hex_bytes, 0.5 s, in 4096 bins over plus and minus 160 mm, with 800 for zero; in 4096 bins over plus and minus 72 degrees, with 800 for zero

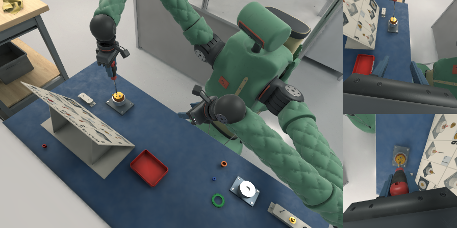R -200 666 663, 1 100 0, -25 0 -97, 32. L 113 630 449, -45 75 49, 73 0 68, 58. Base. Camera 900, 7 82 56, 100 -8 0

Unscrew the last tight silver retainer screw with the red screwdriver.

80A8197F68027FCC9AFFF7F68027F68008008007A2800800800
